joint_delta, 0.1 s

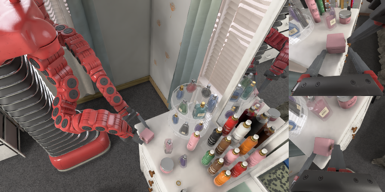R joints 57 9 31 28 -102 32 37, 371 -597 795, 44 -20 -87, -85 -39 -34, 0. L joints -39 30 -20 -8 86 3 98, 407 -545 783, 29 -78 -56, -93 -36 0, 75. Torso joints 581. Camera 194 -988 1726, 29 55 -78, 88 -47 -1

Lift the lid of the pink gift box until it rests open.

R493500500500497500505500 L502499499501498501499480
